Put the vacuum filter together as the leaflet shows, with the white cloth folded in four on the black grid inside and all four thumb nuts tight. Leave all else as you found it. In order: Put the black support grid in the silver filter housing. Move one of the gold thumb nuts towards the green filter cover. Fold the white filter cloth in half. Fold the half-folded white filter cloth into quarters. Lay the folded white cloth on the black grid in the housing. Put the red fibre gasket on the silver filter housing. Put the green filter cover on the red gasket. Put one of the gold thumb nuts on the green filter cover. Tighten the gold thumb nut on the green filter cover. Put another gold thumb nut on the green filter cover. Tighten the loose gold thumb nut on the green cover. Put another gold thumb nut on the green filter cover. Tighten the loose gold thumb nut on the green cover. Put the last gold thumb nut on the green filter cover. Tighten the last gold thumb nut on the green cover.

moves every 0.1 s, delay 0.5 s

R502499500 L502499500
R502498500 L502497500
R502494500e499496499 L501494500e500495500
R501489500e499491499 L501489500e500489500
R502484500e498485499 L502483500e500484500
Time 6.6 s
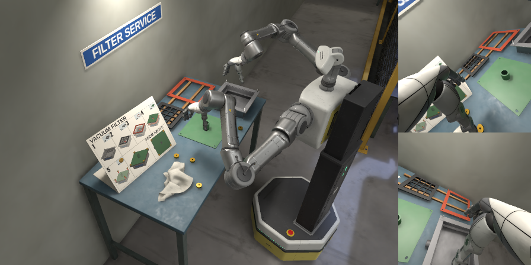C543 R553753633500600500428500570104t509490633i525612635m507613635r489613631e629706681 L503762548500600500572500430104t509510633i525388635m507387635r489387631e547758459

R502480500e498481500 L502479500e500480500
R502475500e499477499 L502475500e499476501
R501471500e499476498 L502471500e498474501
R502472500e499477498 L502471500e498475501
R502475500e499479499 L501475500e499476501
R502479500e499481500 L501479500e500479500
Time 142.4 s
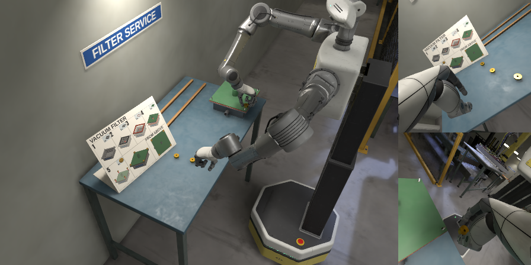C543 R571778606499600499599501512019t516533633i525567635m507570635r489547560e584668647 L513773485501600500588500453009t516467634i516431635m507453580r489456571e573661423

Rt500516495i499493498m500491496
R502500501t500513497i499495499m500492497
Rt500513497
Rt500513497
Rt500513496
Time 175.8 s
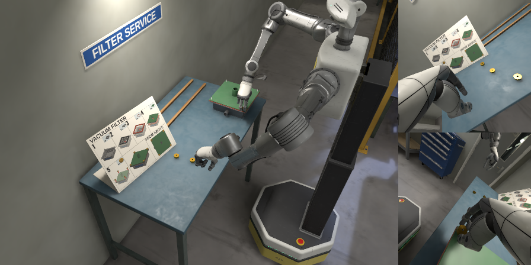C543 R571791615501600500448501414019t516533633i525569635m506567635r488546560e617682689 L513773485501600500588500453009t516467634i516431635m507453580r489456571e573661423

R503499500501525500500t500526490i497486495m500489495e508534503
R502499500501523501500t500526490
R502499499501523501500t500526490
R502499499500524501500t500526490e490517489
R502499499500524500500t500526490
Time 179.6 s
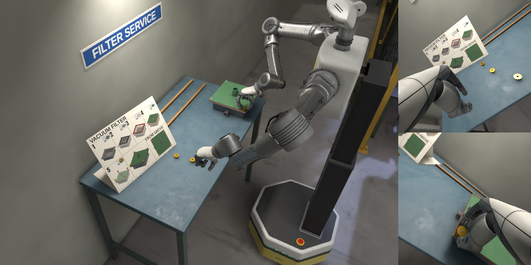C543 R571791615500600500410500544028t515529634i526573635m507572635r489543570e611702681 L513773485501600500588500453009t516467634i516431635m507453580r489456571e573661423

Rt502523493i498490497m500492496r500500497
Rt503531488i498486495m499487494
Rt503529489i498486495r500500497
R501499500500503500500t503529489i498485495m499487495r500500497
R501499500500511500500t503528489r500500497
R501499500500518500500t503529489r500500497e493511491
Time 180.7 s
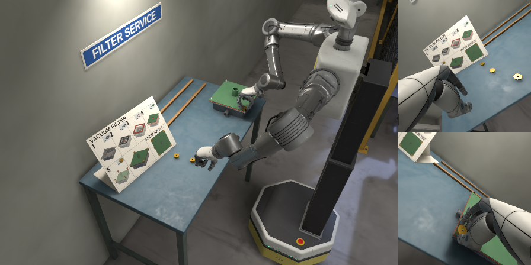C543 R571791615500600500414500552018t516533634i526569635m506567634r489543565e611704681 L513773485501600500588500453009t516467634i516431635m507453580r489456571e573661423

R501499501t503529489i497487496r500502499
R501499501501501500500t503528489
Rt503528489
Rt503529489
Rt501518495i498492498m500492497
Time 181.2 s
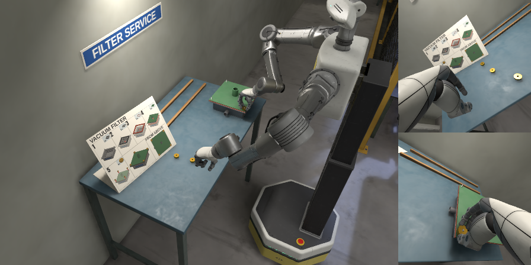C543 R571791614500600499436500577018t516533634i526568635m507568635r489545561e608711675 L513773485501600500588500453009t516467634i516431635m507453580r489456571e573661423

Rt500503500i500499500m500499500
Rt500499500i500501500m500501500
R502500501
Rt500500499i500501500m500501500
Ri500501500m500501500
Rt500497500i500504500m500504500
Rt499496500i499505500m500504500r500498504
Rm501503500r500499505
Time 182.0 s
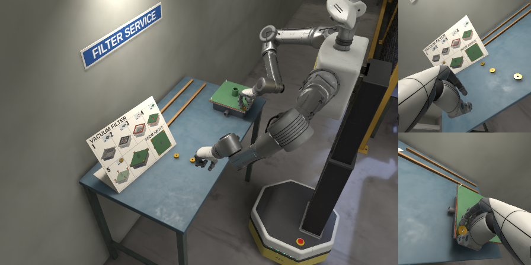C543 R571791614500600500438500578022t515531635i526569635m506569635r489547560e607712675 L513773485501600500588500453009t516467634i516431635m507453580r489456571e573661423

Rt500499500i499501500r500499506
R501498500t500499500i500501500m501502500r500499506
R501494500r500499505
R501489500t500498500i500502500m500503500r500499504
R501484500t499497500i500503500m500503500r500499502e497488502
R500483499e500494503
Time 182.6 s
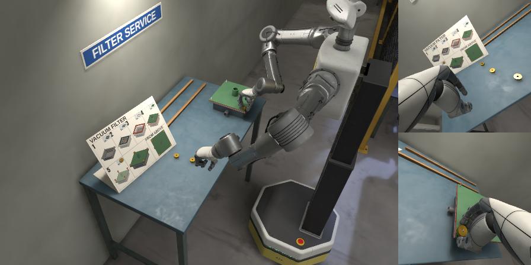C543 R571791615500600500438500578031t515527634i526575636m506574635r489545564e607712675 L513773485501600500588500453009t516467634i516431635m507453580r489456571e573661423

R500489499e511515505
Re521535504
Re526543502
Re527544499
Re527544495
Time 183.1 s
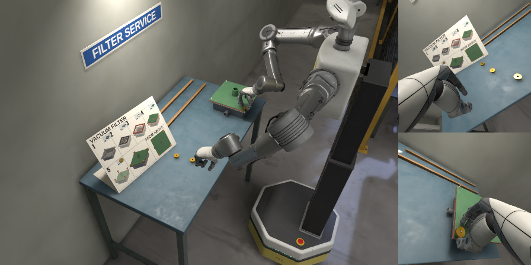C543 R571786614500600500438500578037t514524634i526577636m507577635r489544571e607709675 L513773485501600500588500453009t516467634i516431635m507453580r489456571e573661423

R501500500500500501500e527543492
R495496491500492501500t500499500m500501500e514528491
R485489474500478501500e490501492
R474485459500466501500e472479492
R468486451500460501500e466471491
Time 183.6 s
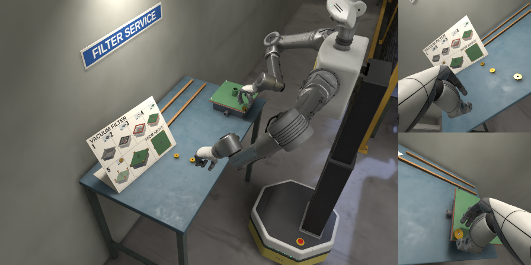C543 R571785614501600500438501578038t514524634i526578636m507578635r489543571e616724676 L513773485501600500588500453009t516467634i516431635m507453580r489456571e573661423

R466491447500456500500e467470490
R466496446499453500500e470470490
R466499446498451501500e472470488
R466502447498451501500e472471485
R467506449498453501500e472474479
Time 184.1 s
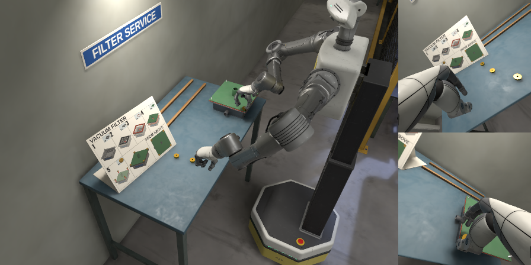C543 R563781602501600500415500553039t514523634i526578636m507579635r489543571e614729671 L513773485501600500588500453009t516467634i516431635m507453580r489456571e573661423

R469511451498458500500e472478473
R471516455498464500500e473483467
R474520459498469501500e474487461
R476523461498472501500e474485455
R477525462498473500500
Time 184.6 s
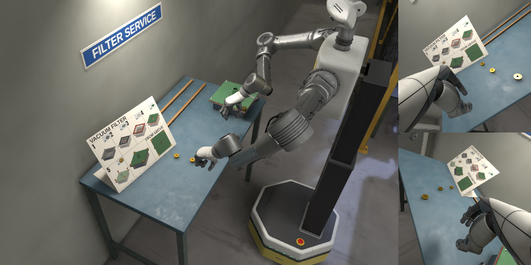C543 R545781575501600502404501474039t514523634i526578636m507579635r489543571e598714662 L513773485501600500588500453009t516467634i516431635m507453580r489456571e573661423

R479521467498477500500
R484514476498484501500
R489509484499489501500e487474454
R491507489500491501500e489475452
R489506489500492502500e494490459
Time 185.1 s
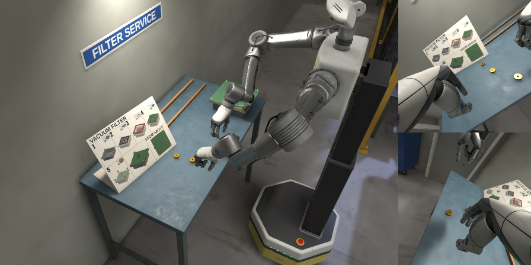C543 R531791552501600502435502424039t514523634i526578636m507579635r489543571e583704640 L513773485501600500588500453009t516467634i516431635m507453580r489456571e573661423

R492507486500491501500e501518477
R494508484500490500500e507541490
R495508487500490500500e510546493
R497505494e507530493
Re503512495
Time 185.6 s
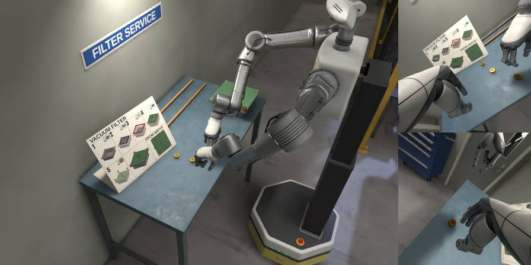C543 R523798542501600500457500410039t514523634i526578636m507579635r489543571e576693617 L513773485501600500588500453009t516467634i516431635m507453580r489456571e573661423

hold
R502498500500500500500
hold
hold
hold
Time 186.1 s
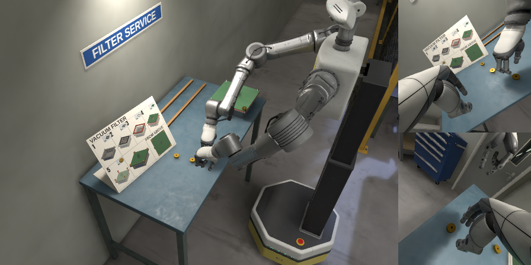C543 R519802536500600500469500405039t514523634i526578636m507579635r489543571e579707614 L513773485501600500588500453009t516467634i516431635m507453580r489456571e573661423

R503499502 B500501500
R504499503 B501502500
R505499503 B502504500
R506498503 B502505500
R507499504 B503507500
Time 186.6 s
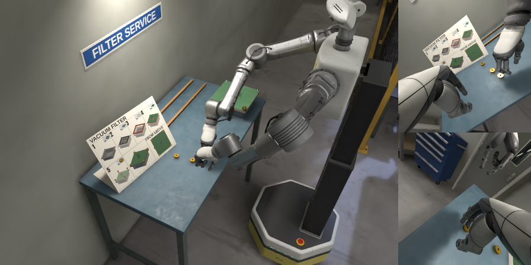C543 R519802536500600500469500405039t514523634i526578636m507579635r489543571e579708614 L513773485501600500588500453009t516467634i516431635m507453580r489456571e573661423

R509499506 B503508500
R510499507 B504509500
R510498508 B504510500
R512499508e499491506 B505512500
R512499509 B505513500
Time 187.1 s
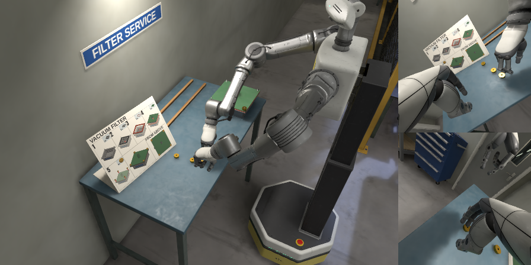C543 R519802536500600500469500405039t514523634i526578636m507579635r489543571e578707614 L512773484501600500588500453009t516467634i516431635m507453580r489456571e572661422

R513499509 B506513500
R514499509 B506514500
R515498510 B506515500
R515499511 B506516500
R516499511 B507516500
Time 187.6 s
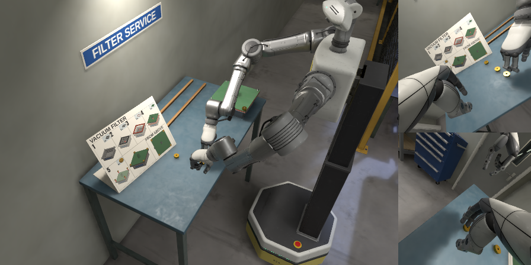C543 R519802536500600500469500405039t514523634i526578636m507579635r489543571e572701615 L507773480500600500588500453009t516467634i516431635m507453580r489456571e567661418

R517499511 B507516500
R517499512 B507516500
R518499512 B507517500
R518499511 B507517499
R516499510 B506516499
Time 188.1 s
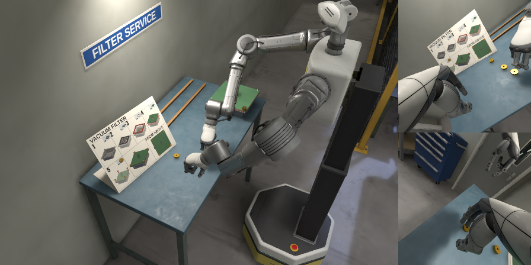C543 R519802536500600500469500405039t514523634i526578636m507579635r489543571e566696614 L501773475501600500588500453009t516467634i516431635m507453580r489456571e562661414

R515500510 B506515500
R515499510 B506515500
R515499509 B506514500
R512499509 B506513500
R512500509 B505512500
